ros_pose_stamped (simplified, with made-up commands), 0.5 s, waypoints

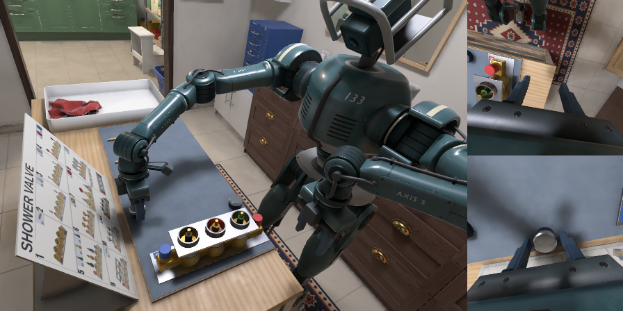R 607 -144 36, 0 0 -100, 6 100 0, 57. L 325 211 156, -1 0 -100, 6 100 0, 59. Base. Camera 738 408 649, -50 -63 -59, -83 54 13
right_pose: {position: {x: 0.6074, y: -0.1435, z: 0.0357}, orientation: {x: 0.029, y: 1.000, z: 0.002, w: 0.001}}
right_gripper: {position: 0.0574}
left_pose: {position: {x: 0.3249, y: 0.2108, z: 0.1556}, orientation: {x: -0.029, y: -1.000, z: 0.001, w: 0.004}}
left_gripper: {position: 0.0586}
base: {forward: 0.0000, left: 0.0000, turn_left: 0.000}

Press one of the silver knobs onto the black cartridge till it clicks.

right_pose: {position: {x: 0.6074, y: -0.1435, z: 0.0318}, orientation: {x: 0.029, y: 1.000, z: 0.002, w: 0.002}}
right_gripper: {position: 0.0324}
